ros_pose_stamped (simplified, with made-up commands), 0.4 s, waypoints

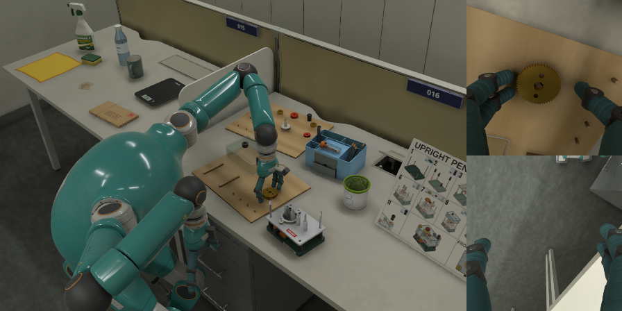R 343 -265 225, 0 0 -100, 0 100 0, 126, tips 0 -75 146, 12 74 147, -12 74 147. L 383 258 29, 1 -1 -100, -39 -92 0, 73, tips 0 46 146, 12 -44 147, -12 -44 147. Base. Camera 731 -1062 1196, -27 76 -59, 96 28 -7
right_pose: {position: {x: 0.3428, y: -0.2652, z: 0.2252}, orientation: {x: 0.000, y: 1.000, z: 0.000, w: 0.001}}
right_gripper: {position: 0.1261}
right_thumb: {thumb_x: 0.0000, thumb_y: -0.0749, thumb_z: 0.1456}
right_index: {index_x: 0.0115, index_y: 0.0736, index_z: 0.1467}
right_middle: {middle_x: -0.0115, middle_y: 0.0736, middle_z: 0.1467}
left_pose: {position: {x: 0.3835, y: 0.2579, z: 0.0293}, orientation: {x: 0.980, y: -0.197, z: 0.006, w: 0.003}}
left_gripper: {position: 0.0727}
left_thumb: {thumb_x: 0.0000, thumb_y: 0.0456, thumb_z: 0.1455}
left_index: {index_x: 0.0115, index_y: -0.0443, index_z: 0.1467}
left_middle: {middle_x: -0.0115, middle_y: -0.0442, middle_z: 0.1468}
base: {forward: 0.0000, left: 0.0000, turn_left: 0.000}

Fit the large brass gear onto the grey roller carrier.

left_pose: {position: {x: 0.3819, y: 0.2546, z: 0.0253}, orientation: {x: 0.980, y: -0.197, z: 0.003, w: 0.005}}
left_thumb: {thumb_x: 0.0000, thumb_y: 0.0459, thumb_z: 0.1456}
left_index: {index_x: 0.0115, index_y: -0.0444, index_z: 0.1465}
left_middle: {middle_x: -0.0115, middle_y: -0.0442, middle_z: 0.1465}
base: {forward: -0.0001, left: -0.0003, turn_left: 0.000}
